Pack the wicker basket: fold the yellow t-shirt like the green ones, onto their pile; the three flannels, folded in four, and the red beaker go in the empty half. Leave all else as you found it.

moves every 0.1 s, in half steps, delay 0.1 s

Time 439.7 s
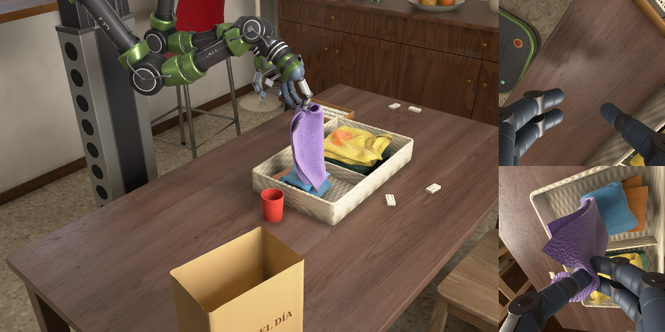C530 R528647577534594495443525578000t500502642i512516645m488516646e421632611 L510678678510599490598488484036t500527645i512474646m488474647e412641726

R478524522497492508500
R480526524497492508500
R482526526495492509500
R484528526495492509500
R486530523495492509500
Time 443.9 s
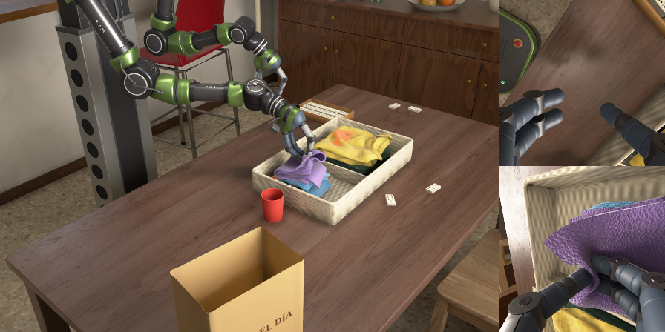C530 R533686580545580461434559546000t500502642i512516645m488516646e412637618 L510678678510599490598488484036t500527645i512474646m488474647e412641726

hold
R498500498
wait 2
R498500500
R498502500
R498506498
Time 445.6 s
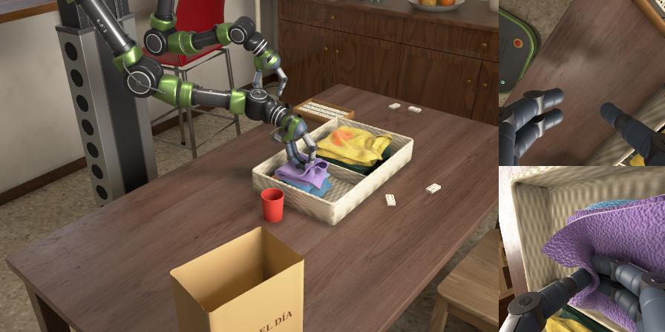C530 R534692579545580461434559547000t500502642i512516645m488516646e414636618 L510678678510599490598488484036t500527645i512474646m488474647e412641726

hold
hold
hold
R502496498t500521485m500477490
R504494498t500508493i500490496m500486494
R504494496t500485502i500503500m500501499
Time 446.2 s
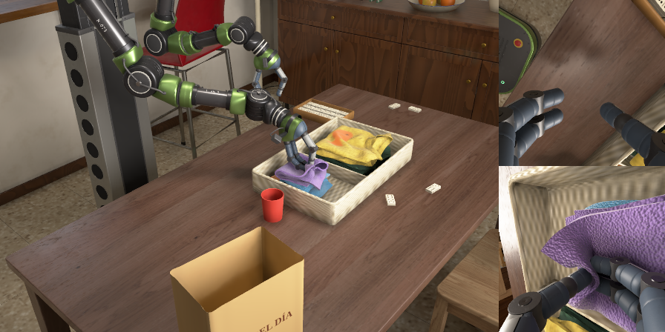C530 R534693578544581461434558547000t500501642i512516645m488516646e415636617 L510678678510599490598488484036t500527645i512474646m488474647e412641726

R504494496t500472504i500511502m500511501
R504494496t500470504i500513502m500514501
R504492496m500513501
R504494496t500492500m500509500
R504494496t500499500m500506500
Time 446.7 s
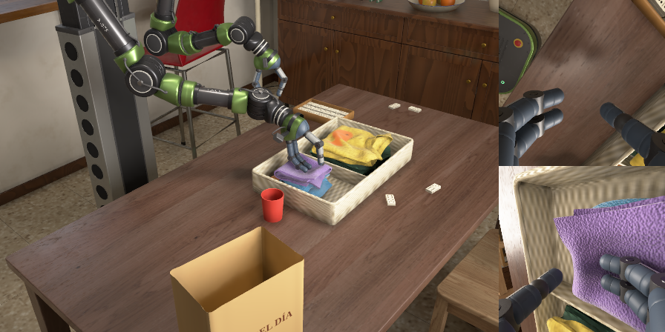C530 R536692577544581461434559547040t500470646i512527646m488528646e416635617 L510678678510599490598488484036t500527645i512474646m488474647e412641726

R504494496
R504492496
R506492495i500499500m500502501
R506492495i500499500m500501501
Rm500500501
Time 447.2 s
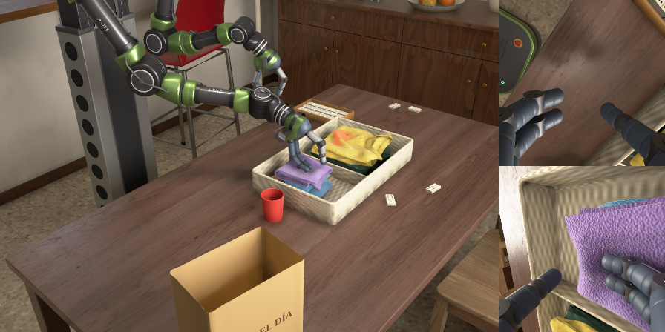C530 R537691577544581461434558547042t500471646i512528647m488532647e417635617 L510678678510599490598488484036t500527645i512474646m488474647e412641726

Rm500498500
hold
Rm500497500
hold
Rm500498500
Rm500498500
hold
R498492500502502500500t500492500i500509500m500508500
R498484500t500484500i500517500m500517500
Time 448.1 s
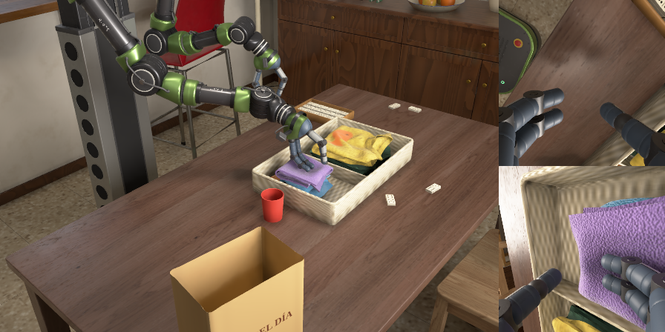C530 R537690576544581461434558547041t500470646i512528647m488528647e418634617 L510678678510599490598488484036t500527645i512474646m488474647e412641726

R496470502504502502500t500482500i500519500m500519500
R494458503506502503500
R492452503509504505500
R490452503513506505500
R484458498519506506500
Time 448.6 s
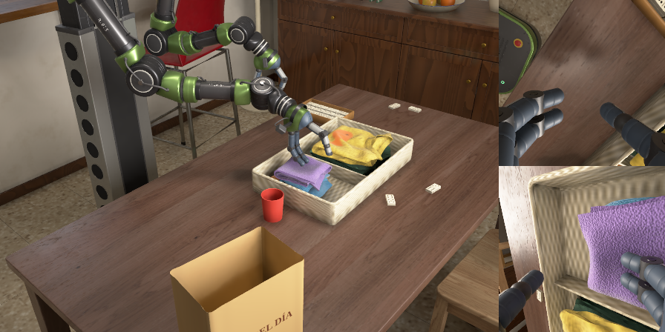C530 R537683577542583464434555551079t500452646i512547647m488547647e417635617 L510678678510599490598488484036t500527645i512474646m488474647e412641726

R473466486527506506500
R461474473532506503500
R452480460534506503500
R445482451534508503500
R443484445534508503500
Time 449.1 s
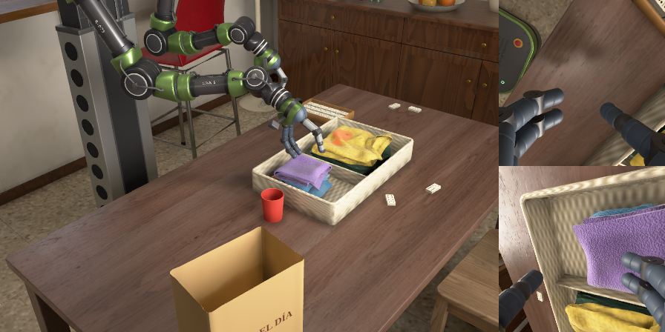C530 R530678573538590479435542563079t500451646i512548647m488548647e414636614 L510678678510599490598488484036t500527645i512474646m488474647e412641726

R443490445532508503500
R445496445529510505500
R447500445525512508500
R444504443523512510500
R442508443521512510500
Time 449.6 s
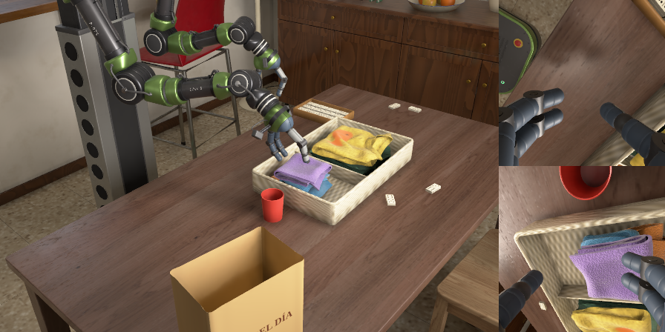C530 R519677562534594496439526575079t500451646i512548647m488548647e409638609 L510678678510599490598488484036t500527645i512474646m488474647e412641726

R442510441519512510500
R447514445519514510500
R451518448519514510500
R460522458519514510500
R471524467519514510500
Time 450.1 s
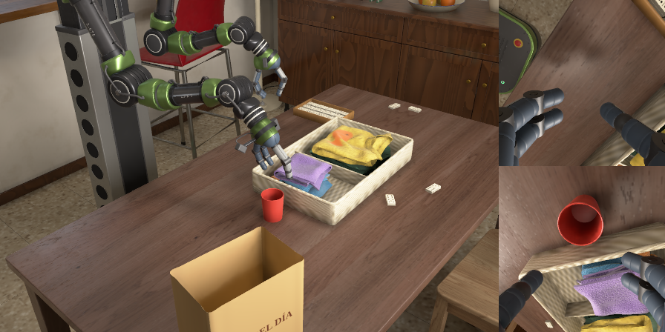C530 R508680551528596507445510583079t500451646i512548647m488548647e407637604 L510678678510599490598488484036t500527645i512474646m488474647e412641726

R482528478515512509500
R489534489511506507500
R494536497
R498532500
R498524502
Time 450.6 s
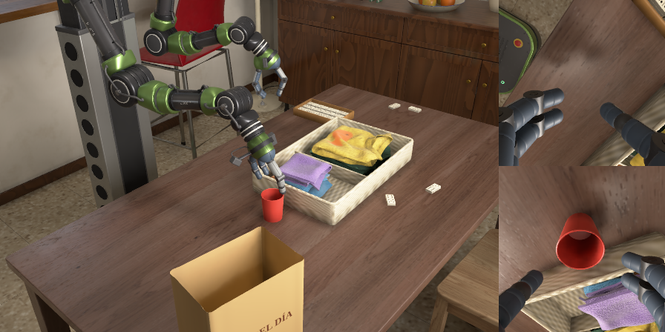C530 R505687547523596514449500586079t500451646i512548647m488548647e409636600 L510678678510599490598488484036t500527645i512474646m488474647e412641726

R498514502
hold
hold
hold
R500502500
R500506500
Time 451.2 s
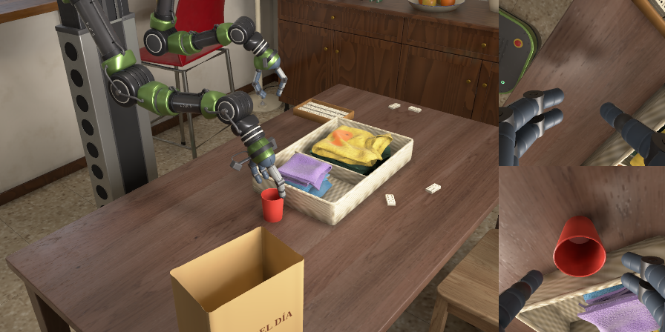C530 R505689547523596514449500586079t500451646i512548647m488548647e409636600 L510678678510599490598488484036t500527645i512474646m488474647e412641726

R498514500
R498520500
R498526500
R498530500
R498532500
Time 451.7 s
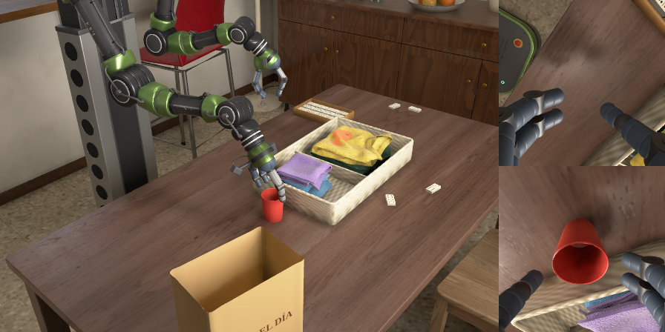C530 R505693547523596514449500586079t500451646i512548647m488548647e409636600 L510678678510599490598488484036t500527645i512474646m488474647e412641726

R496534500
R498532500
R498528500
R498522500
R498516500
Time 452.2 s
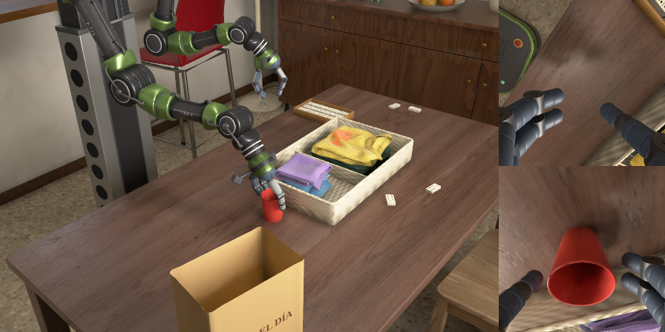C530 R505700547523596514449500586079t500451646i512548647m488548647e410635600 L510678678510599490598488484036t500527645i512474646m488474647e412641726

hold
hold
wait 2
Rt500505500i500495500m500496500
hold
Ri500495500m500496500
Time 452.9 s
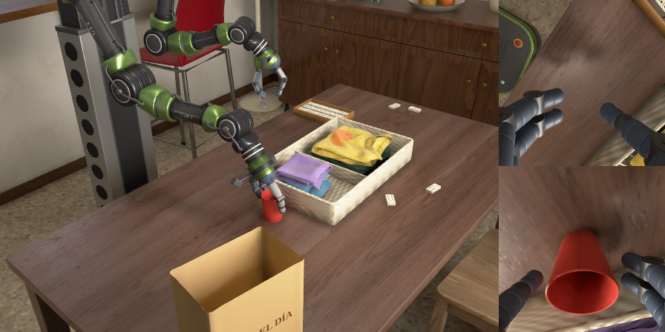C530 R505701547523596514449500586078t500452646i512547647m488547647e410635599 L510678678510599490598488484036t500527645i512474646m488474647e412641726

Rt500505500i500495500m500496500
Rt500505500i500495500m500496500
Rt500505500i500495500m500495500
Rt500505500i500495500m500495500
Rt500505500i500495500m500495500
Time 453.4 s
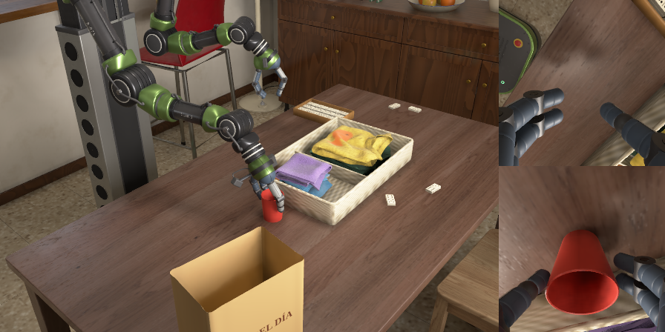C530 R505701547523596514449500586063t500460646i512539647m488541647e410635599 L510678678510599490598488484036t500527645i512474646m488474647e412641726

Rt500505500i500495500m500495500
Rt500505500i500495500m500495500
Rt500501500i500499500m500495500
Rt500501500i500499500m500499500
Rt500505499i500497499m500497499
Rt500509498i500495499m500495499
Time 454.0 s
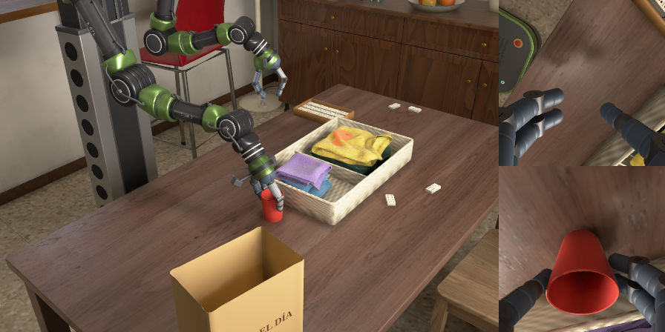C530 R505701547523596514449500586053t500464646i512535647m488535647e410635599 L510678678510599490598488484036t500527645i512474646m488474647e412641726

Rt500508498
Ri500494499
Rm500494499
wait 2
R498492500
R498484500
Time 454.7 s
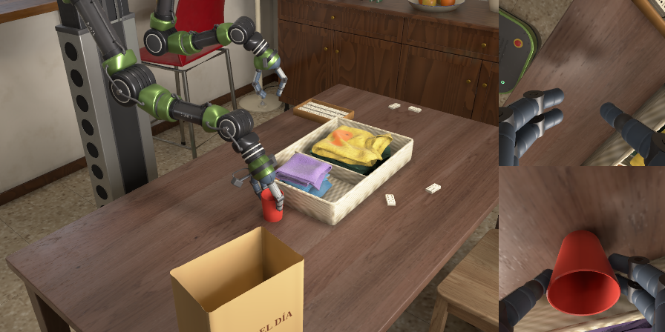C530 R505701547523596514449500586051t500466645i512534646m488535647e410635599 L510678678510599490598488484036t500527645i512474646m488474647e412641726

R498474500
R498466500
R498458502
R498450502500502500500
R500446502500512500500
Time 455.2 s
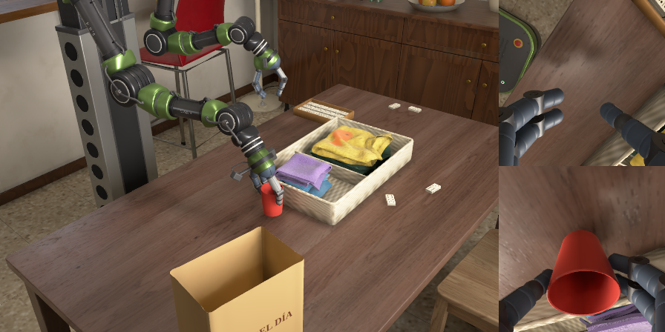C530 R505696547524596514449500586051t500466645i512534646m488535647e409636600 L510678678510599490598488484036t500527645i512474646m488474647e412641726

R500446500500522500500
R502444498500532500500
R502444498500536500500
R504446496500540500500
R504452496500540500500
